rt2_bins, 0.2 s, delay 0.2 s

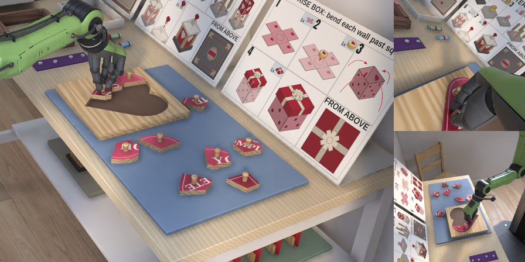R 472 -113 52, -4 2 -100, 100 9 -3, 4, tips 15 37 125, 24 55 126, 6 56 125, -10 40 61. Base. Camera -519 -1012 795, 71 45 -54, 58 -81 9

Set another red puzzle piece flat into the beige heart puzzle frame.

0 128 128 128 128 128 128 245 127 124 129 129 132 129 128 130 129 128 128 128 128 128 128
